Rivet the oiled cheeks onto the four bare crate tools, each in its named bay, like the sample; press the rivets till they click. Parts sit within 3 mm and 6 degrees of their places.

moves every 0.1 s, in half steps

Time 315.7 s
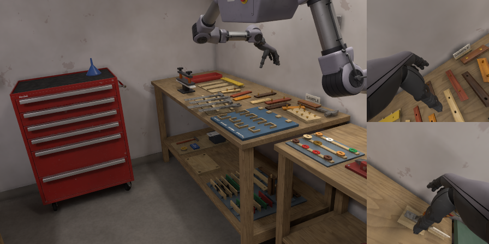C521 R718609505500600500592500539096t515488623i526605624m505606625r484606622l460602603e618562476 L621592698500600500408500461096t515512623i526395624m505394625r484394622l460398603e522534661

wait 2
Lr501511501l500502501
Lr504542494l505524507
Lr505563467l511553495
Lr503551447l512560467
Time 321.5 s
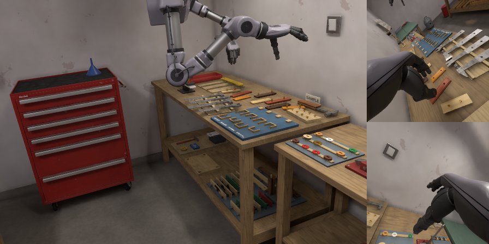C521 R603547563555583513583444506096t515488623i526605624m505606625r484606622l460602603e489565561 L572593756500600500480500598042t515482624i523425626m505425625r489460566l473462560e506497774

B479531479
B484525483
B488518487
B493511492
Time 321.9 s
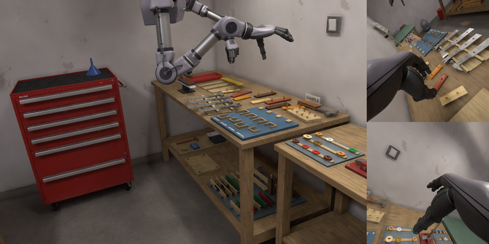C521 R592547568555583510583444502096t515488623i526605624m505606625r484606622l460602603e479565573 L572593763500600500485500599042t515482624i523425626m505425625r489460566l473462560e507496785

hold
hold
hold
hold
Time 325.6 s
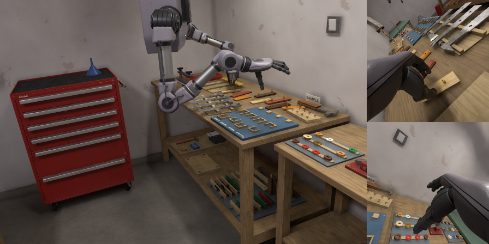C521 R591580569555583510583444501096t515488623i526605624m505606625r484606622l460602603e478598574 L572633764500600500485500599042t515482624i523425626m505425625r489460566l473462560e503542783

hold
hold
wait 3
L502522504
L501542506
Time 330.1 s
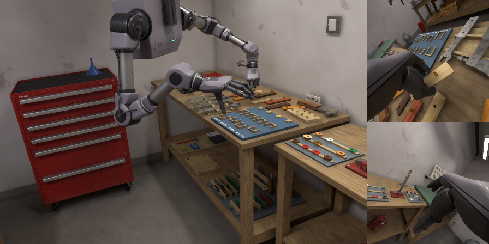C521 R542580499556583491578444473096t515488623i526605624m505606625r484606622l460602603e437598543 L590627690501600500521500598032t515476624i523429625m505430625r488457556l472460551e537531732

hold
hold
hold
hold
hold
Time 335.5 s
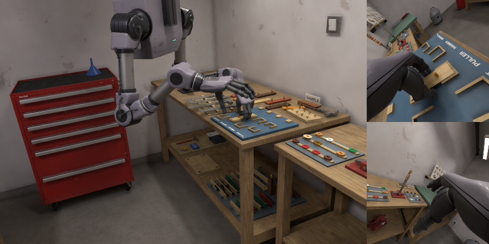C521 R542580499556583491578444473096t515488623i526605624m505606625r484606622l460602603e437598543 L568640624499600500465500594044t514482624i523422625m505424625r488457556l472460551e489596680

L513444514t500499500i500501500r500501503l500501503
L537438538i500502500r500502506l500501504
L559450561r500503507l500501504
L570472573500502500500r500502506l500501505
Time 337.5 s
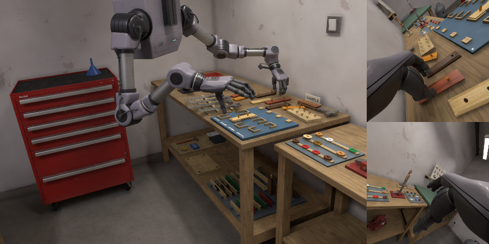C521 R542580499556583491578444473096t515488623i526605624m505606625r484606622l460602603e437598543 L633633691500600499468501595042t515481624i523424625m505424625r489460566l473463560e551564703

L502504504
hold
hold
hold
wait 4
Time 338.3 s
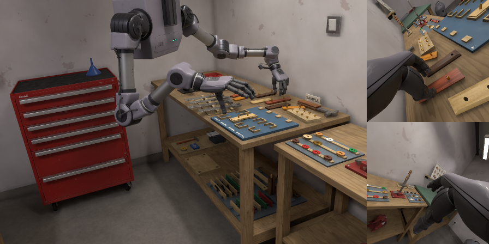C521 R542580499556583491578444473096t515488623i526605624m505606625r484606622l460602603e437598543 L633633691500600500467500595042t515481624i523424625m505424625r489460566l473463560e551564702

L500520500
L500540500
L499550498
L500546500
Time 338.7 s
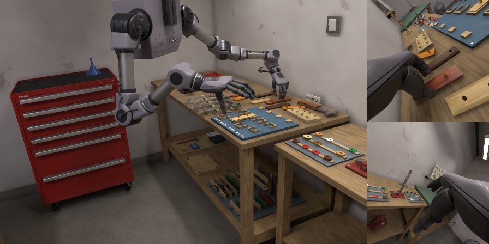C521 R542580499556583491578444473096t515488623i526605624m505606625r484606622l460602603e437598543 L633640691500600500467500595042t515481624i523424625m505424625r489460566l473463560e554565697

L501536502
L500524500
L500512500
hold
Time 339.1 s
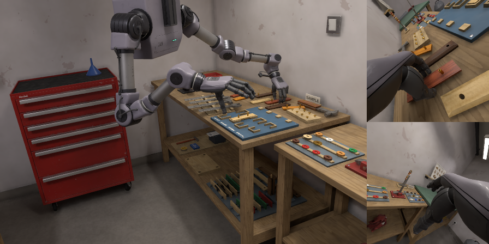C521 R542580499556583491578444473096t515488623i526605624m505606625r484606622l460602603e437598543 L633645691500600500467500595042t515481624i523424625m505424625r489460566l473463560e558564692

hold
hold
Lt500497500i500504500m500503500
Lt500494500i499507500m500507500
Lt500491500i499510500m500510500
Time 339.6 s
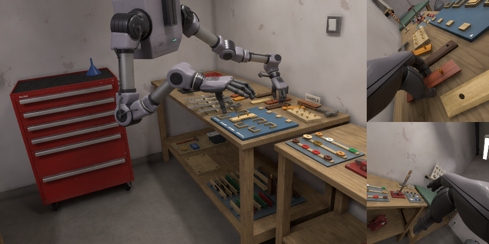C521 R542580499556583491578444473096t515488623i526605624m505606625r484606622l460602603e437598543 L633645691500600500468500595037t515479624i523428625m505427625r489460566l473463560e558564692

Lt500491500i500505500m500505500
Lt501499500i500501500m500500499
Lt501494499i500502499m500501499r500500499l500500499
Lt502490497i500505498m500504498r500500497l500500497
Lt501490498
L500490500t501489498i499507499m500506499r500500497
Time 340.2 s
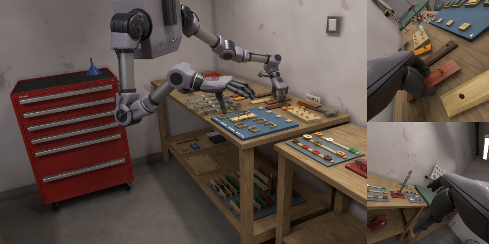C521 R542580499556583491578444473096t515488623i526605624m505606625r484606622l460602603e437598543 L633646691500600500468500595032t515477624i523430625m505430625r489460564l473463557e558564692

L503474501m500506499r500500497l500500498
L496452500l500500498
L486430493r500500497l500500498
L469426481r500499497l500500498
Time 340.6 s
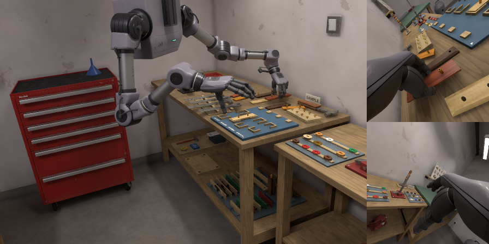C521 R542580499556583491578444473096t515488623i526605624m505606625r484606622l460602603e437598543 L632636691500600501467499595032t515477624i522431626m505431625r489460560l473463555e550566702

L445442462500498500500
L421462444498498501500r500499498l500499498
L405484434
L408496435498498501500r500499498
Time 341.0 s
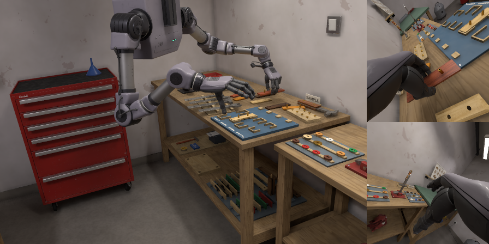C521 R542580500556583491578444473096t515488623i526605624m505606625r484606622l460602603e437598543 L617627681500600501467499594032t515477625i522431626m505431625r488459558l473462553e535558721

L407500433l500499499
L405500434498498501500
L408500435r500499499l500499499
L408498435498498501500
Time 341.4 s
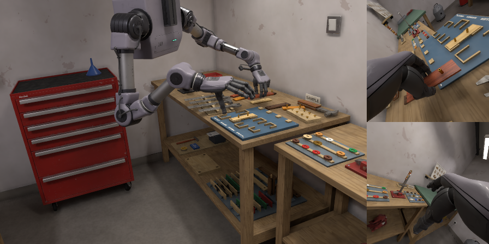C521 R542580500556583491578444473096t515488623i526605624m505606625r484606622l460602603e437598543 L597627667500600501465499594032t515477625i522431626m505431625r488458556l472461552e528548730

L408500435
L406500436498498501500
L406500436
L408502435498498501500
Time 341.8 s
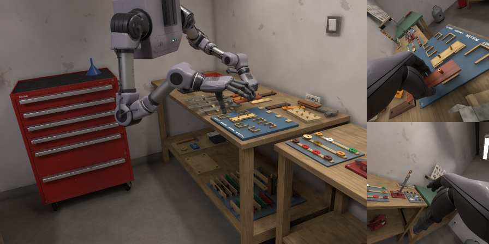C521 R542580499556583491578444473096t515488623i526605624m505606625r484606622l460602603e437598543 L578627654500600501464499593032t515477625i522431626m505431625r488457555l472461551e516554731

L408504435
L415506441500498500500
L435512455500498500500
L457516469
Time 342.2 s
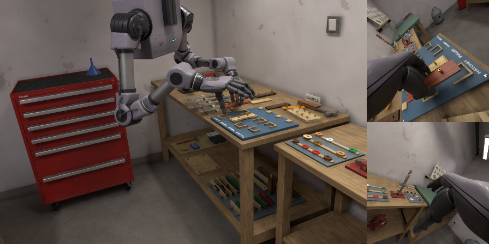C521 R542580499555583491578444473096t515488623i526605624m505606625r484606622l460602603e437598543 L560629642500600500462500593032t515477625i522431626m505431625r488457555l472461551e492575717

L482512484
hold
hold
hold
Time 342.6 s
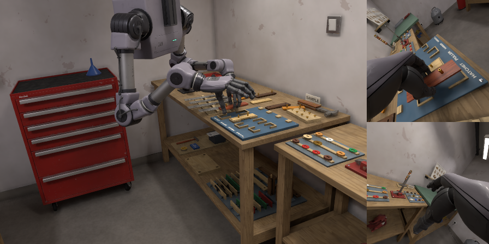C521 R542580500556583491578444473096t515488623i526605624m505606625r484606622l460602603e437598543 L558630640500600500462500593032t515477625i522431626m505431625r488457555l472461551e487579712

hold
hold
hold
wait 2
L499516503501500497500t500489498l500499499
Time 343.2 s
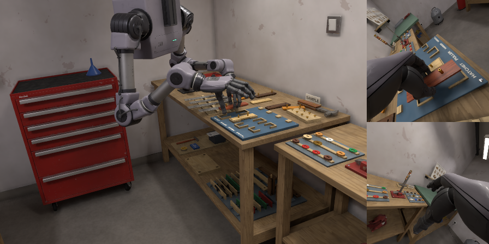C521 R542580499556583491578444473096t515488623i526605624m505606625r484606622l460602603e437598543 L558631640500600500462500593032t515477625i522431626m505431625r488457555l472461551e487579712

L501532502502500495500
L500538500504500494500
L500534500504502494500
L500528500
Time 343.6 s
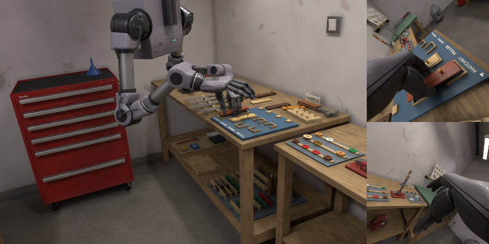C521 R542580499556583491578444473096t515488623i526605624m505606625r484606622l460602603e437598543 L558638640504600502463499593032t514477624i522431626m505430625r488457555l472460550e482583706

L498522501
L497512499
L495508498
L495506498498500501500
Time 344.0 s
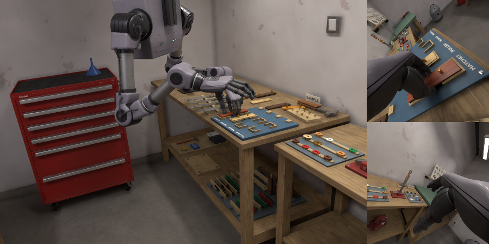C521 R542580499556583491578444473096t515488623i526605624m505606625r484606622l460602603e437598543 L558641640504600502463500593032t514477624i522431626m505430625r488457555l472460550e480585703

L497506499497500504500
L501504502498500505500
L503504501499500507500
L502502499498500505500
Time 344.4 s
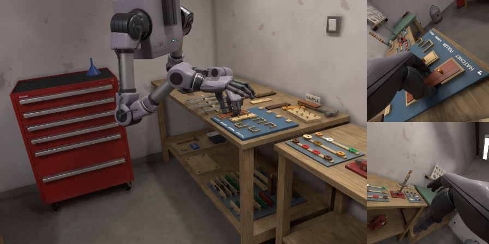C521 R542580499556583491578444473096t515488623i526605624m505606625r484606622l460602603e437598543 L558642640500600501463499593032t514477625i522431626m505431625r488457555l472460550e482584704

hold
L500502500
hold
Lt501492498i500504499m500503499
Lt500497500i500501500m500501500
Lt500501500i500499500m500499500
hold
Lt500501500i500499500m500499500
Li500499500m500499500
Lt500503500i500497500m500497500
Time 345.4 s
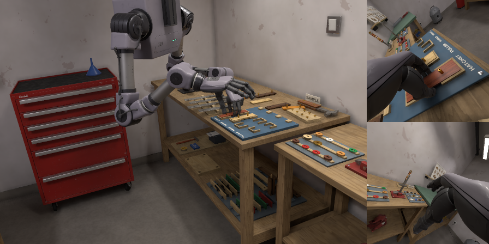C521 R542580499556583491578444473096t515488623i526605624m505606625r484606622l460602603e437598543 L558642640500600500463500593035t514480625i523430626m505429626r488457555l472460550e482584705

Lt500504500i501493500m500495500r500501503l500501503
Lt501503500i501493500m500496500r500501505l501502505
Lt501501500r500501506l501503506
L500496500t501499500r500501506l500501505
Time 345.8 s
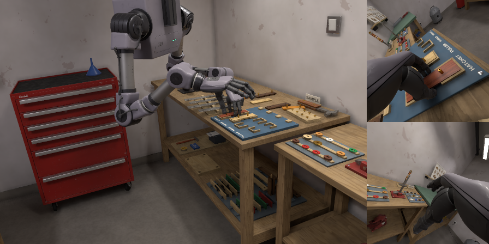C521 R542580499556583491578444473096t515488623i526605624m505606625r484606622l460602603e437598543 L558642640500600500463500593044t515483625i523423626m505425625r488459560l473462555e482584705

L500472500i500501500r500501505l500500504
L500448500i500502500r500501504
L501436502
L500442500
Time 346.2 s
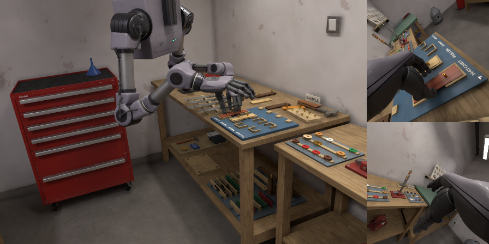C521 R542580499556583491578444473096t515488623i526605624m505606625r484606622l460602603e437598543 L558633640500600500463500593043t515482625i523424626m505424626r489460566l473462559e485581710

L498464501i500501500
hold
L499498498
hold
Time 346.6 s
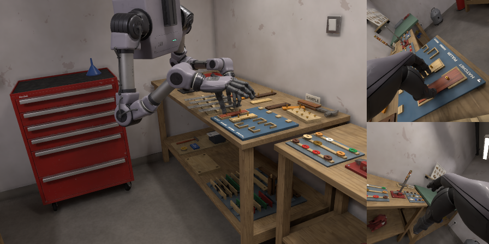C521 R542580499556583491578444473096t515488623i526605624m505606625r484606622l460602603e437598543 L557629640500600500463500593042t515482625i523425626m505424626r489460566l473462559e487578714

hold
B500501500
B502507503
B506517507
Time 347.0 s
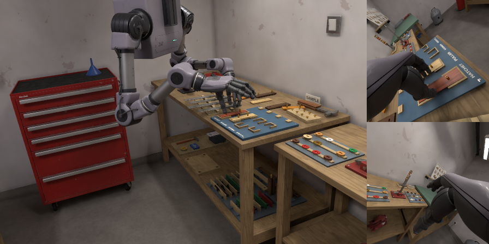C521 R544580501555583491579444473096t515488623i526605624m505606625r484606622l460602603e438598544 L558629641500600500462500593042t515482625i523425626m505424626r489460566l473462559e488578714

B511529511
B516540515
B519550519
B521557522
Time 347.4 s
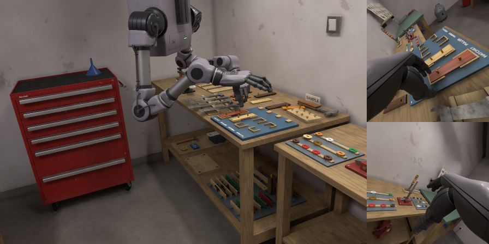C521 R563580517556583493580444477096t515488623i526605624m505606625r484606622l460602603e453598554 L571629658500600500458500591042t515482625i523425626m505424626r489460566l473462559e496578726

B522561524
B522563525
B522562524
B521558522
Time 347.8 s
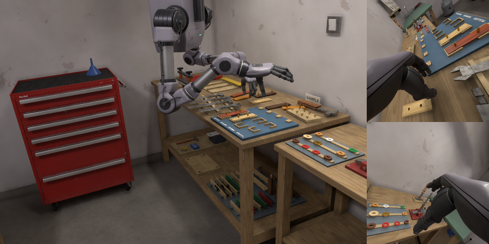C521 R590580544556583498581444483096t515488623i526605624m505606625r484606622l460602603e478598572 L588628685500600500452500588042t515482625i523425626m505424626r489460566l473462559e508578747

B519550520
B516542517
B511531512
B507520508
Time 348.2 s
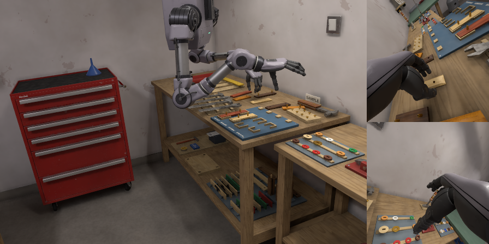C521 R606580561556583500582444486096t515488623i526605624m505606625r484606622l460602603e494598586 L598629702500600500448500585042t515482625i523425626m505424626r489460566l473462559e516578762

hold
hold
hold
hold
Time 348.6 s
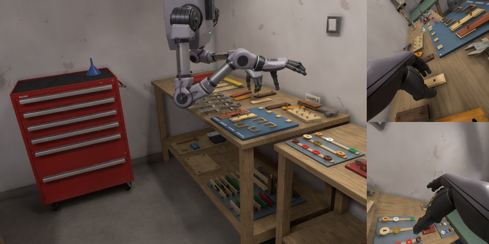C521 R606580562556583500582444487096t515488623i526605624m505606625r484606622l460602603e496598587 L597629703500600500448500585042t515482625i523425626m505424626r489460566l473462559e516578764

hold
hold
L504500503
L520500519500504500500
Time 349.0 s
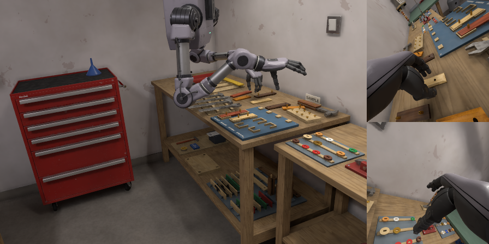C521 R606580562556583500582444487096t515488623i526605624m505606625r484606622l460602603e496598587 L598629703500600500448500585042t515482625i523425626m505424626r489460566l473462559e517578764

L538500539500508500500
L560500562500512500500
L571502573500514500500
L580504577500516500500
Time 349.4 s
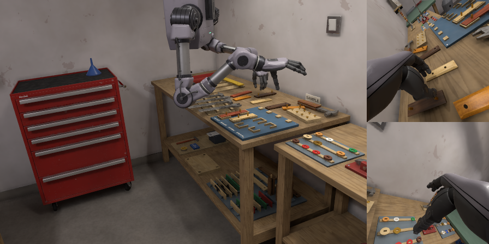C521 R606580562556583500582444487096t515488623i526605624m505606625r484606622l460602603e496598587 L611629716499600500456499590042t515482625i523425626m505424626r489460566l473462559e535562782

L576508573500514500500
L558516559499512498500
L538524539499510498500
L517520517
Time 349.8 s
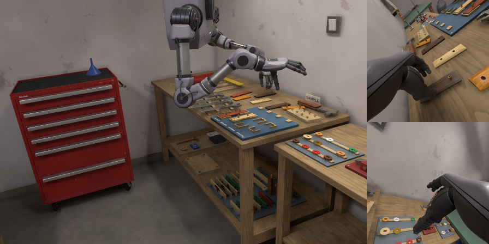C521 R606580562556583500582444487096t515488623i526605624m505606625r484606622l460602603e496598587 L622633727500600500464500593042t515482625i523425626m505424626r489460566l473462559e547556784

hold
hold
hold
hold
L500500500
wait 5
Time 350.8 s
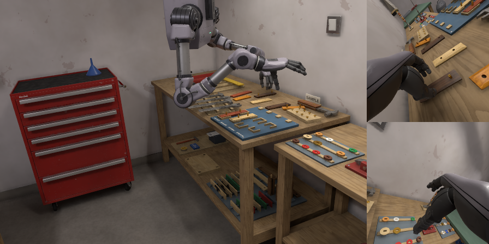C521 R606580562556583500582444487096t515488623i526605624m505606625r484606622l460602603e496598587 L622633727500600500464500593042t515482625i523425626m505424626r489460566l473462559e547558783

L501520502
L501540502
L499550498
L500548500
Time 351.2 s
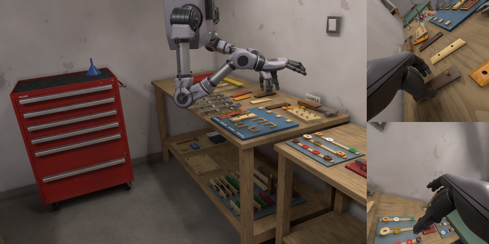C521 R606580562556583500582444487096t515488623i526605624m505606625r484606622l460602603e496598587 L623640728500600500464500593042t515482625i523425626m505424626r489460566l473462559e544566778

L500536500
L500524500
hold
L500504500
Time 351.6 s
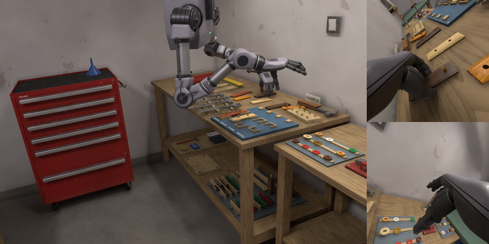C521 R606580562556583500582444487096t515488623i526605624m505606625r484606622l460602603e496598587 L622645727500600500464500593042t515482625i523425626m505424626r489460566l473462559e543571774

hold
L500500500501500502500
hold
hold
Lt500498500i500503500m500502500
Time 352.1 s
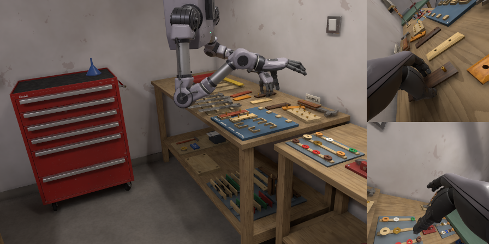C521 R606580562556583500582444487096t515488623i526605624m505606625r484606622l460602603e496598587 L622645728499600500464500593042t515482625i523425626m505424626r489460566l473462559e543572773

Lt500494500i499506500m500506500
Lt500491500i499509500m500509500
Lm500506500
Lt500498499i500502499m500501499
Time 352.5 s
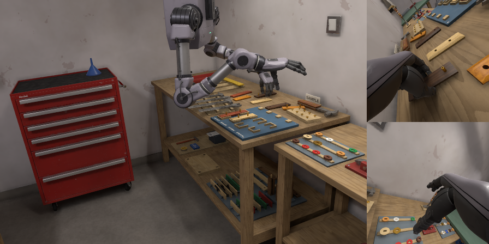C521 R606580562556583500582444487096t515488623i526605624m505606625r484606622l460602603e496598587 L623645727499600500464500593033t515478625i522431626m505430626r489460566l473462559e543572773

Lt501493498i500503498m500502498r500500499
Lt501488497i500505498m500504498r500500497l500500497
hold
L500498500r500500497
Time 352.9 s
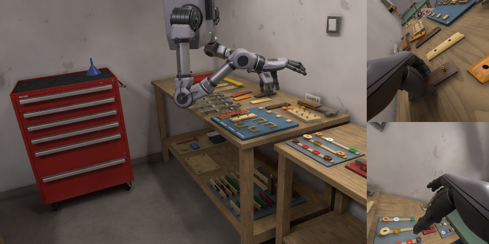C521 R606580562556583500582444487096t515488623i526605624m505606625r484606622l460602603e496598587 L622645728499600500464500593032t515477624i523430625m505430625r489460563l473462556e543572773

L500486500t501490498i500506499r500500497l500500498
L500470500m500505499l500500498
L501444502r500500497l500500498
L501428502
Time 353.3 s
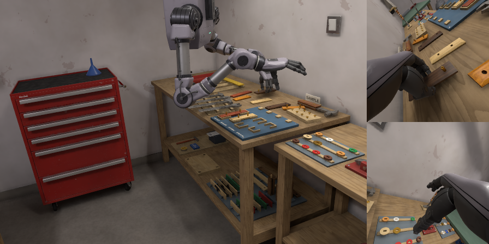C521 R606580562556583500582444487096t515488623i526605624m505606625r484606622l460602603e496598587 L622637728500600500464499593032t515477624i523430625m505430625r489460560l473462554e544566778

L501428502r500499497l500499498
L500442500
L499468498
Lr500499498l500499498
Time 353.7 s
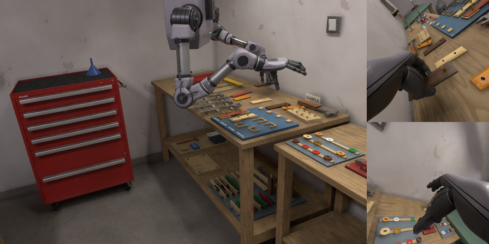C521 R607580562556583500582444487096t515488623i526605624m505606625r484606622l460602603e496598587 L623627728499600500464499593032t515477624i523430625m505430625r488459557l473461552e551548788

L499500498
hold
B500499500
B500494499
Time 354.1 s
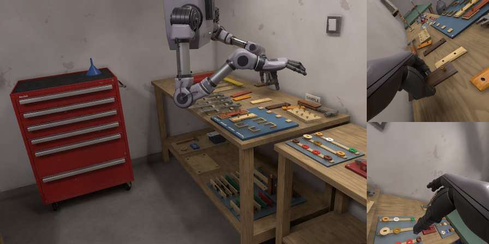C521 R606580562556583500582444487096t515488623i526605624m505606625r484606622l460602603e496598587 L622627727499600500464500593032t515477624i523430625m505430625r488458556l472460551e551548788

B499485496
B498474493
B498463490
B497454488
